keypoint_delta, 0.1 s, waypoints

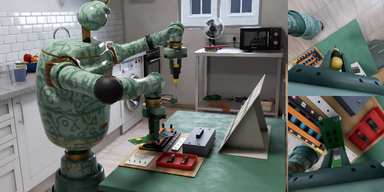R 26 477 1292, -1 100 -3, 52 -2 -86, 23. L 153 294 1712, -1 100 5, 92 -1 39, 29. Base. Camera 568, -1 24 97, 100 3 0

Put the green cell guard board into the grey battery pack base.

R514493554510500480494502525 L501500499489500498507499505 B500500500
